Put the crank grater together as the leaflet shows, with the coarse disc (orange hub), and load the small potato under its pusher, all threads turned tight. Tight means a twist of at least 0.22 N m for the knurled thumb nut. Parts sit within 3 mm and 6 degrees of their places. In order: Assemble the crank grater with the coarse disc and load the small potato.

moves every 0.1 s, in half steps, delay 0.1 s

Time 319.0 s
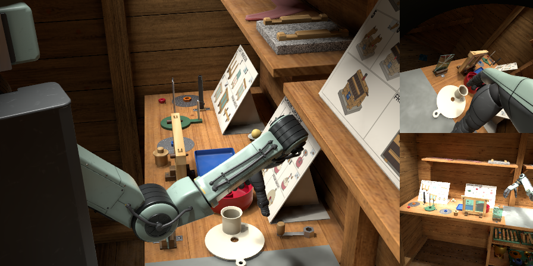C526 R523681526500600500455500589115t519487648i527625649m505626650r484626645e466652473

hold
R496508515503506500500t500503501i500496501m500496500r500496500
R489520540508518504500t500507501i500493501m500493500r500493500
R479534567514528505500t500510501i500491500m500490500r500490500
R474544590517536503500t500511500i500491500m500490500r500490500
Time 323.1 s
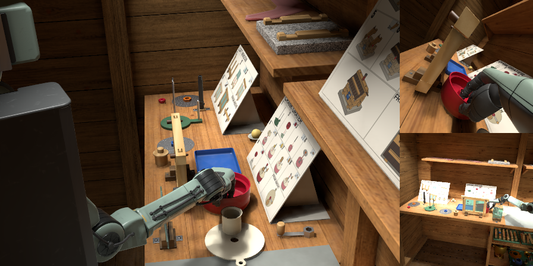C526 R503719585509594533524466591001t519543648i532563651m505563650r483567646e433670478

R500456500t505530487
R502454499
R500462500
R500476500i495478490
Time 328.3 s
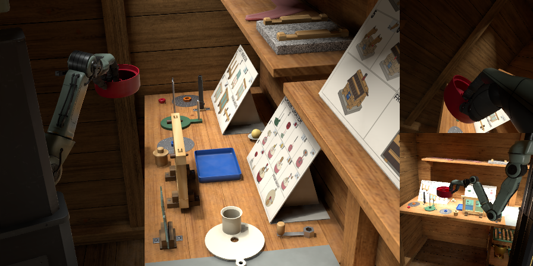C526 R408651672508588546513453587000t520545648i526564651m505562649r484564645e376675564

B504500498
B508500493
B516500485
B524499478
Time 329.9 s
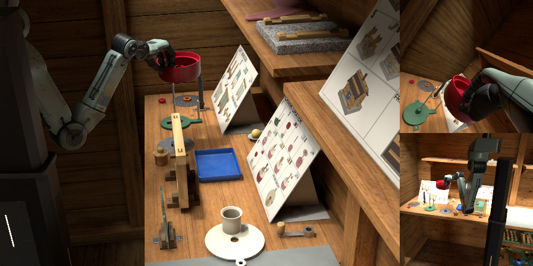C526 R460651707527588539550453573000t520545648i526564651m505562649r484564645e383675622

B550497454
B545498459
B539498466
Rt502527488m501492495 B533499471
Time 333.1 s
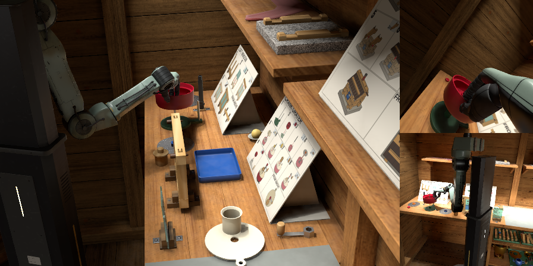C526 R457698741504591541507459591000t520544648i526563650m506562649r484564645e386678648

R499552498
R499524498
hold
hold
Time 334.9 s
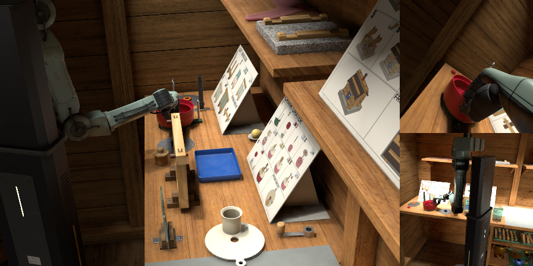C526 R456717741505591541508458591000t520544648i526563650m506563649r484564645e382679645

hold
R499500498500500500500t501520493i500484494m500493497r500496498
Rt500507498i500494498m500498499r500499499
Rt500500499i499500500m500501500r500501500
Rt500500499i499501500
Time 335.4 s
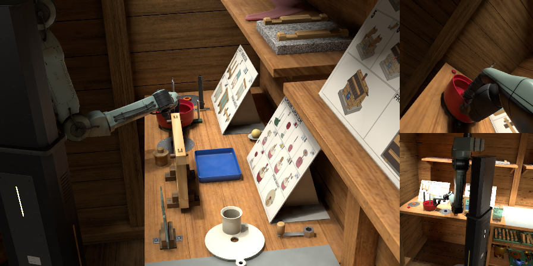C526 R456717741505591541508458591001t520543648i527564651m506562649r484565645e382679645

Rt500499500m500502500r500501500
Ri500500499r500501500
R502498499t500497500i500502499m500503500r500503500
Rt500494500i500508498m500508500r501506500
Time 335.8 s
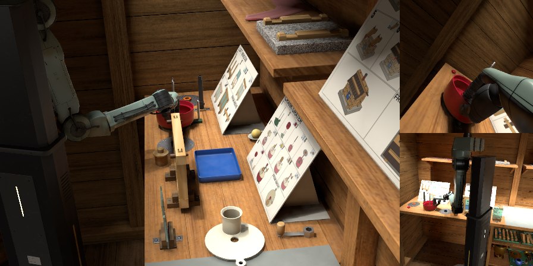C526 R456717741505591541508458591004t520542648i526566651m506564649r484567646e382679645

Rt500491500i501512498m500512500r500510499
Rt500489501i501514500m500513501r500510499
Rt500489501i501512501m500512501r500511500
Rt500489500i500510501m500511500r500512501
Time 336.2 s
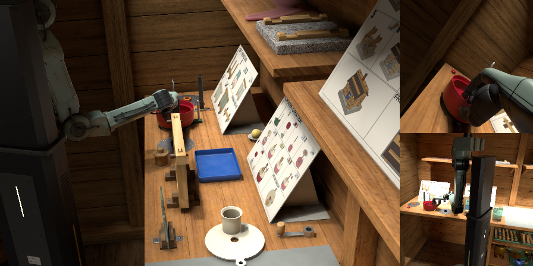C526 R456717741505591541508458591025t520533648i527577649m506576650r484576645e382679645

Ri500507500m500508500r500509501
Rt500496500
Rt500500501r500502500
Rt500501500
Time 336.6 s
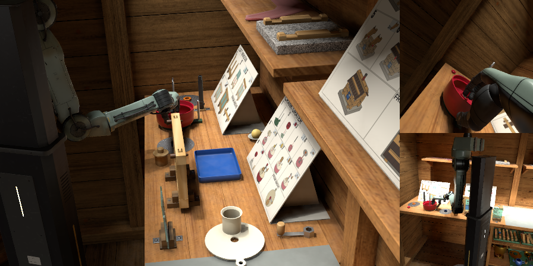C526 R456717741505591541508458591047t519522649i527588650m506588650r484588646e382679645

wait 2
R500496500
R500484500
R502468499
R516446498497504502500
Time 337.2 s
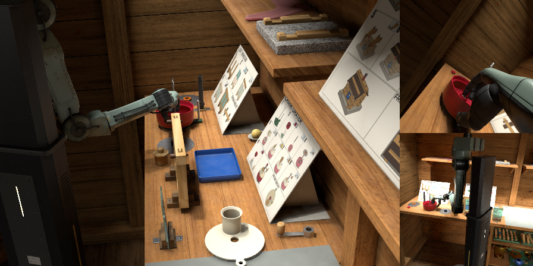C526 R456714741505591541508458591045t519524648i527588650m506588650r484589646e382679645

R536428501494510505500
R567434511487518507500
R595448523484528509500
R602460542481532508500
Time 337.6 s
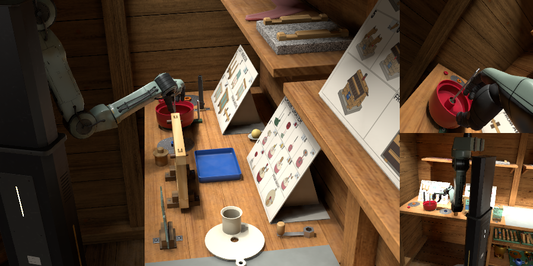C526 R464702741505593536516463592045t519524648i527588650m506588650r484589646e389677649

R594464558481532508500
R581464578482532506500
R568464591482530506500
R549466603484528504500
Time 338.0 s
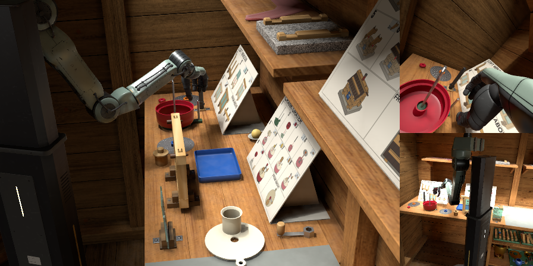C526 R486694753505598521541479589045t519524648i527588650m506588650r484589646e407669664

R535468610485528503500
R516474612485526503500
R501480610487522502500
R485486602490518503500
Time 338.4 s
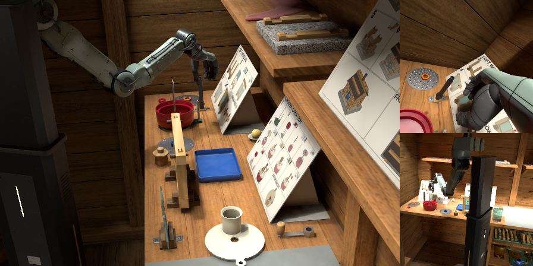C526 R494687775502600508560492580045t519524648i527588650m506588650r484589646e419653686

R477490591492516503500
R477496568494512502500
R482500543497508500500
R488502521500504500500
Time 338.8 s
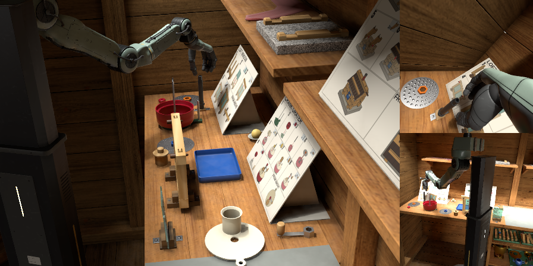C526 R491685795500600500570500572045t519524648i527588650m506588650r484589646e420636704

R495502506
hold
hold
hold
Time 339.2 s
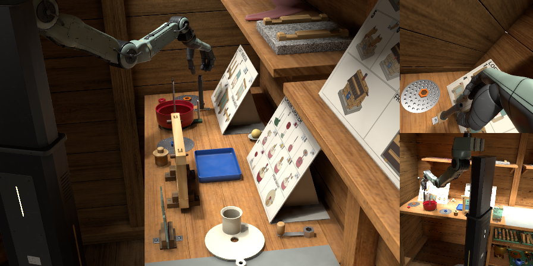C526 R490685797499600500571500571045t519524648i527588650m506588650r484589646e420636704

hold
R500522500t500503500i500498500m500496500r500496500
R500546503t500504500i500496500m500495500r500494500
R500562503t500504500i500496500m500495500
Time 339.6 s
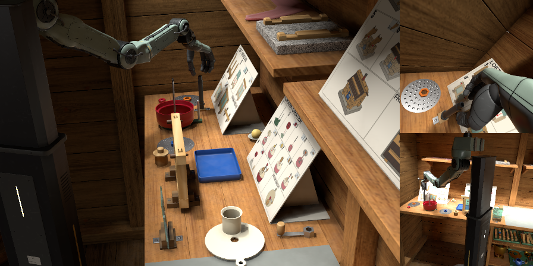C526 R490689797499600500571500571043t520525648i527587650m506586650r484587646e420636704

R500562503t500504500i500496500m500495500r500494500
R500554500t500503500i500496500m500495500r500494500
R500542500t500503500i500496500m500495500r500494500
R500526500t500503500i500496500m500495500r500494500
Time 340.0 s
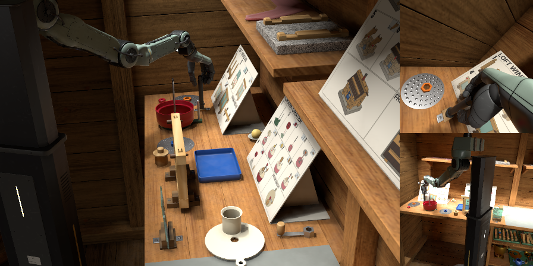C526 R490701797499600500571501571032t520529648i527582650m506579650r484579646e420635705

R500516500t500504500i500496500m500495500r500494500
Rt500504500i500496500m500495500r500494500
Rt500504500i500496500m500494500r500494500
Rt500504500i500496500m500494500r500494500
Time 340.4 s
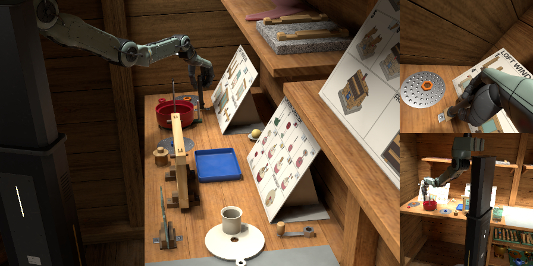C526 R490704798500600500571500571022t520534648i527577650m506573650r484571646e420634705

Rt500504500i500496500m500494499r500494500
Rt500504500i500496500m500494499r500494499
Rt499500500i500495500m500500499
Rt500504499i500499499m500499499r500501500
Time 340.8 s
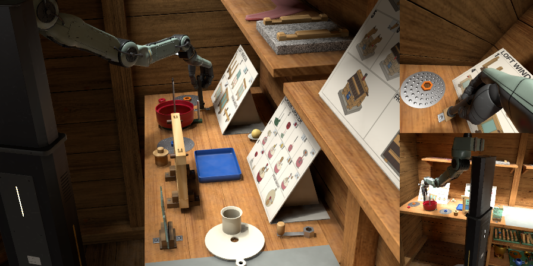C526 R490704797500600500571500571015t520536649i527573650m505568650r484564645e420635705

Rt500511497i500496498m500497498
R499490498t501515496i500494498m500495499
R499476498t501513496i500493498m500495498
R500456500t501512497i500492498m500495498r500499500
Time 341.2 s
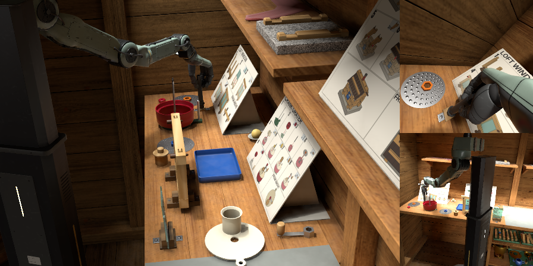C526 R490703797500600500571500571012t520539648i527573650m505568650r484565646e420635705

R500440500m500495498
R500442500t500512497i499491497
R500458500t501514496i499490497m501494498
R501478502t501516495i499489496
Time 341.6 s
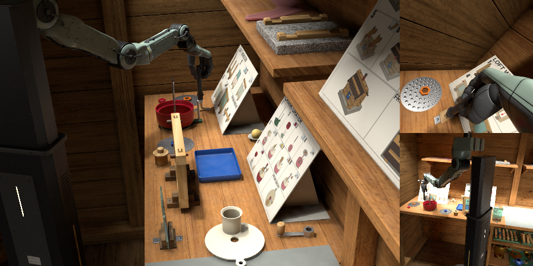C526 R490692797500600500571500571011t520540648i527573650m505567650r484564646e420636704

Rt501517494i499488496
hold
Rt501517495m500494497
R497496500
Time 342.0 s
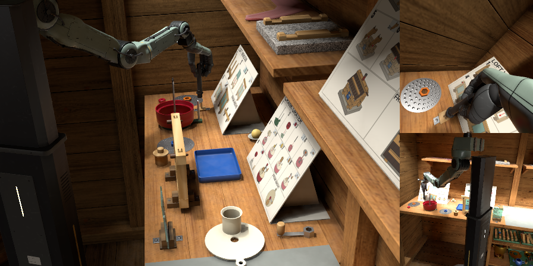C526 R490690798499600500571500571011t520540648i527573650m505567650r484564646e420636704

R493484493
R488470487
R481454477499500498500
R474440467
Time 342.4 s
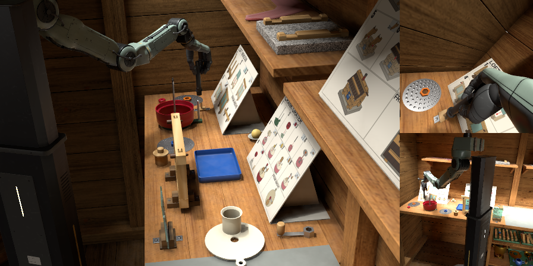C526 R488685795500600500571500571011t520540648i527573650m505567650r484564646e419638703

R468430459
R462426454498498501500
R458426449
R455424444
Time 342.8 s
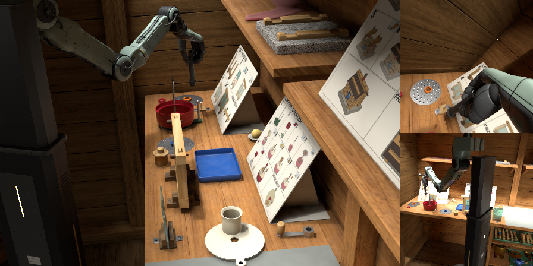C526 R480670786501600501570499571011t520540648i527573650m505567650r484564646e415646698

R450424437
R448428431497498500500
R446440428t500516495
R446452433498498501500
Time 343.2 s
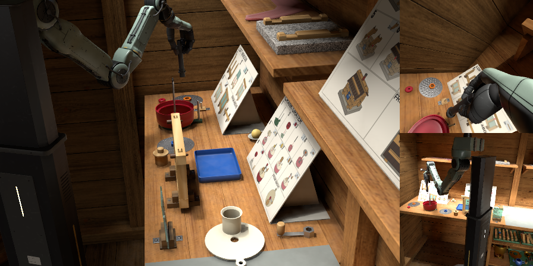C526 R468652770502600501570498572011t520540648i527573650m505567650r484564646e410653693

R457472447
R471488464
R486498481
hold
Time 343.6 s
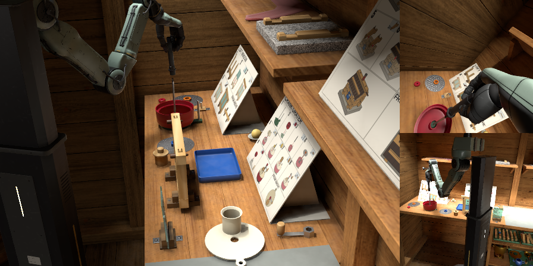C526 R461648761502600501569498572011t520540648i527573650m505567650r484564646e408656690

Rt499513496i500489497m501495498
Rt499510497i500491497m501496498
R500498500
Rt499511497
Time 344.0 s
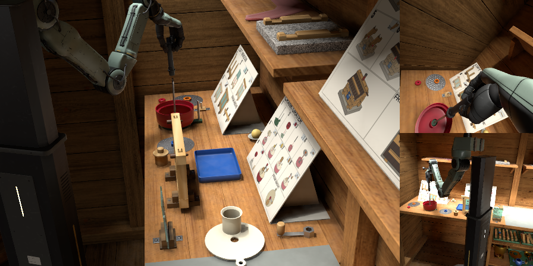C526 R461648761502600500569499572011t520539648i527572650m505567650r484564646e408656690

hold
hold
R500510497502496499500
R501520494503494498500
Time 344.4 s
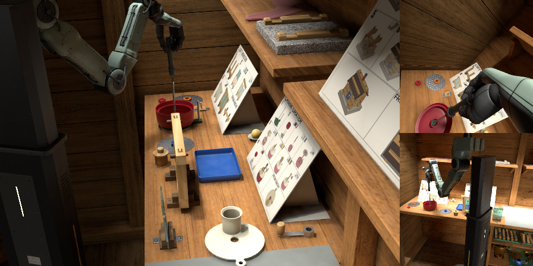C526 R461648761502600500569499573012t519539649i527572650m505567650r484564646e408656691

R501524494503496498500
R502524499
R500528500
R498528501
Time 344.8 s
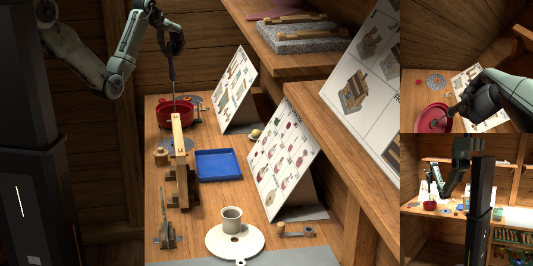C526 R461654760503600502567497574012t519539648i527572650m505567650r484564646e406659687

R498518501
hold
hold
Rt501512496
R500504500
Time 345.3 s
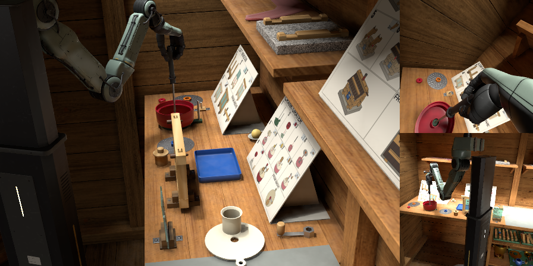C526 R461657761503600502567497574012t519539648i527572650m505567650r484564646e405661685

R500528500
R500556500500502500500
R500580500
R498594501502502499500t501513496
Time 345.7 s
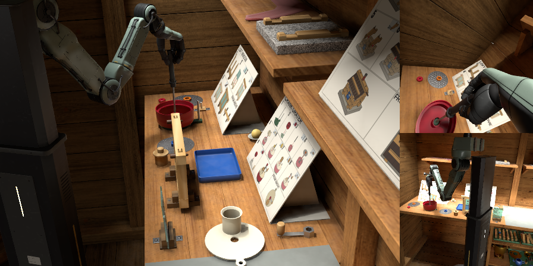C526 R461666761503600502567497574011t520539648i527572650m505567650r484564646e401665680

R497602500500504497500t501515496i499490497
R497600500t501516495i499489496m501494497
R497586500500502497500t501516495i499488496
R497568500502504499500
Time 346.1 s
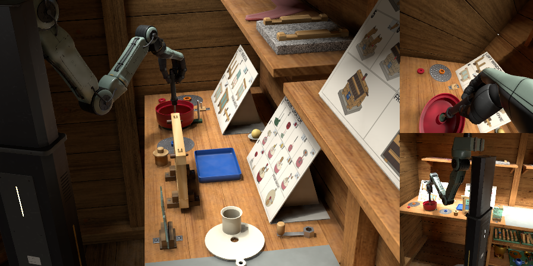C526 R461688761504600501569496572011t520540648i527573650m505568650r484564646e395670673

R494546499m500493497
R496528501500500500500
R496514501
hold
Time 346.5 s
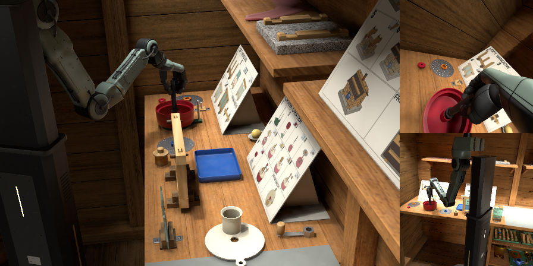C526 R461696761504600502570496571011t519540648i527573650m505568650r484564646e393671671

hold
R497500500t502511497i500490497m501494498
Rt501504499i500497499m500498499
Rt500499500i500501500m500501500
Rr500501500
Rt500499500m500501500r500502500
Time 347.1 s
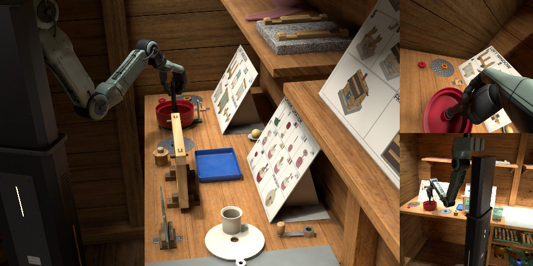C526 R461697761504600502570496571014t519539648i527575650m504569651r484564646e393671670

Rt500499500i500500499
Rt500497500i500502500m500503500r500504500
Rt500493500i500507500m501509499r500508500
Rt500490501i500511500m501512499r500513500
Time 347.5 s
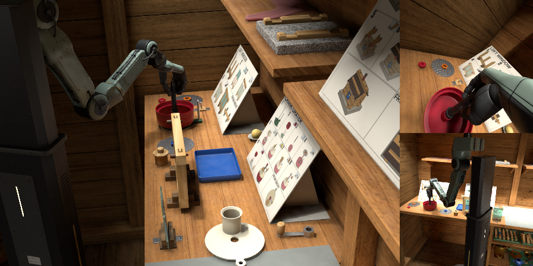C526 R461697761504600502570496572018t519537648i527576650m504572651r484568646e393671670

Ri500507500m501514499r500510499
Ri500502500m500507500r500511500
Rt500499500m500502500
Rm500498500r500504500
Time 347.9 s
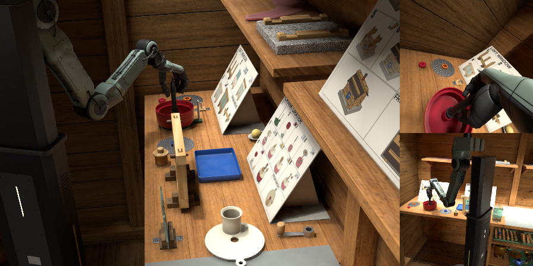C526 R461697761504600502570496572037t519528649i527584650m505585650r484583645e393671670

Rr500501500
R500496500
R500482500
R500464500
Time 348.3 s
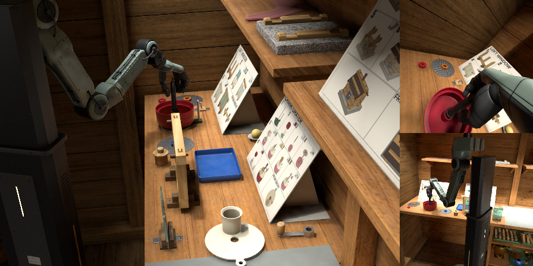C526 R461695761504600502570496572036t519528649i527584650m505584650r484584645e393671671

R500434500
R500406500
R500392500
R501394502
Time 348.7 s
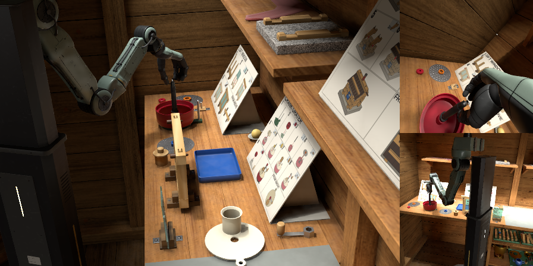C526 R461679761504600502570495571036t519528649i527584650m505584650r484584645e396669674

R501414502
R500442500
R500472500
hold
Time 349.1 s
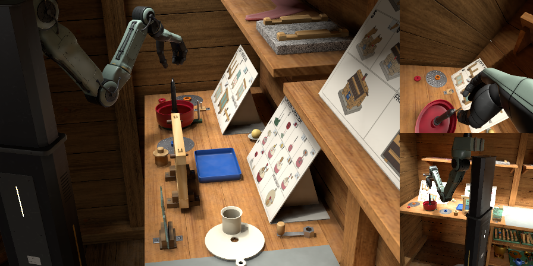C526 R461663761504600502570496571036t519528649i527584650m505584650r484584645e402664682

hold
B501500500
R500498500 B508500498
B521500493
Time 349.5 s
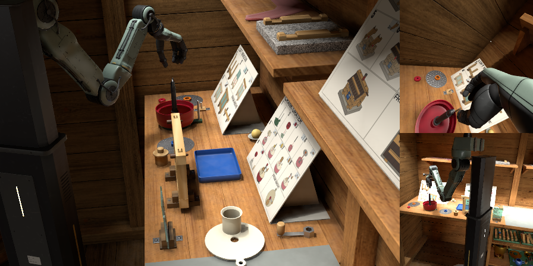C526 R461663761504600502570496571036t519528649i527584650m505584650r484584645e402663683

B534500489
B543499486
B546499485
R501502502 B542500488
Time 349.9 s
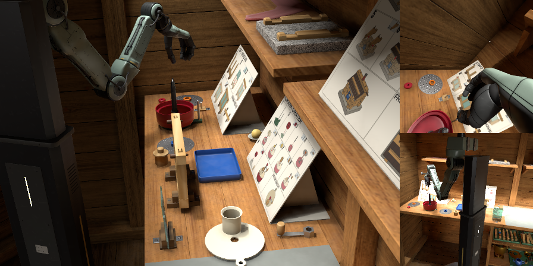C526 R473663775504600501573496568036t519528649i527584650m505584650r484584645e410663699

B533500491
B521500492
B510500498
B512500510
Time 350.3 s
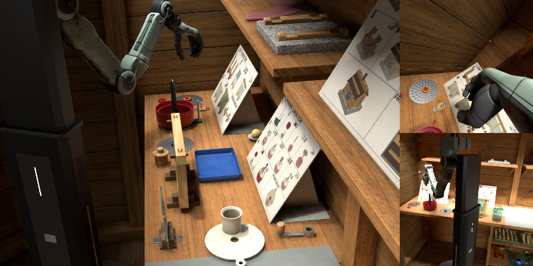C526 R478663783504600501574496567036t519528649i527584650m505584650r484584645e415663708

B524500522
R499504508 B537501531
B544501537
R499506513 B545502538
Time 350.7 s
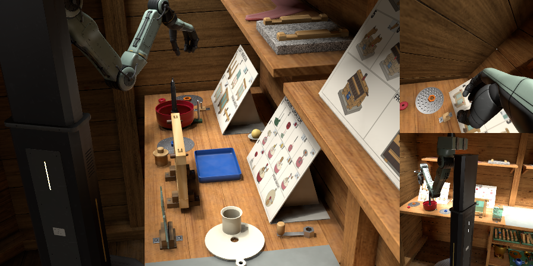C526 R471663800504600502569496572036t519528649i527584650m505584650r484584645e414663719

B540501534
B530501524
B516500513
R503496490
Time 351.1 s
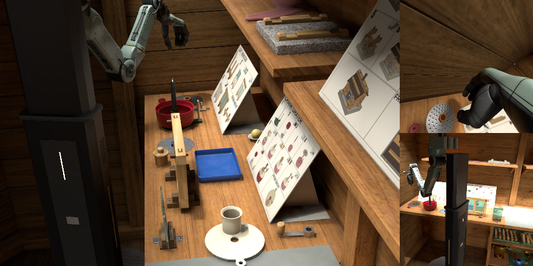C526 R461663826504600501562496578036t519528649i527584650m505584650r484584645e411663742

hold
R502498496
hold
hold
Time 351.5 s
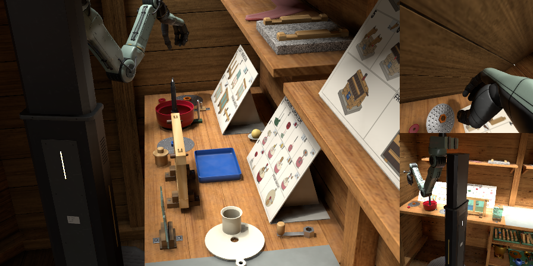C526 R462663824504600502562496578036t519528649i527584650m505584650r484584645e411663741

hold
hold
hold
hold
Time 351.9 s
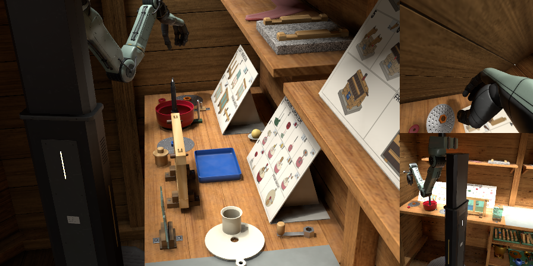C526 R461663825504600502562496578036t519528649i527584650m505584650r484584645e411663741

hold
Rt501498501i500503501m500499500
Rt500489502i498514502m500488493r500492497
Rt500475502i496527502m501474472r501477482
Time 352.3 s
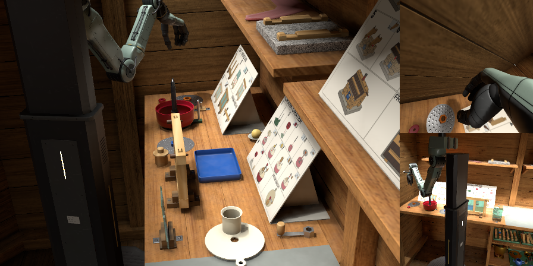C526 R461663825504600502562496578038t519527649i527586651m505583649r484584645e411663741

Rt500469500i493534498m502474455r502465458
Rt501470496i495524496m502486455r502475448
Ri497513496m501495470r502489459
Rt500492498m501499488r501498481
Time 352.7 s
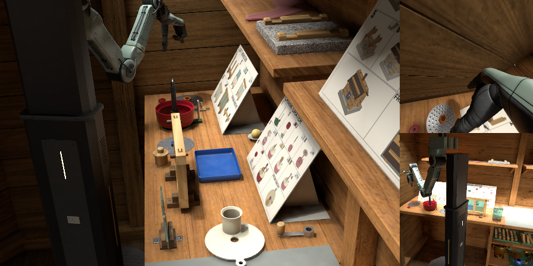C526 R461663825504600502562496578077t520491649i520620650m508554598r486548595e411663741

Rm500498495r501499492
Rr500501495
hold
Rm500500499
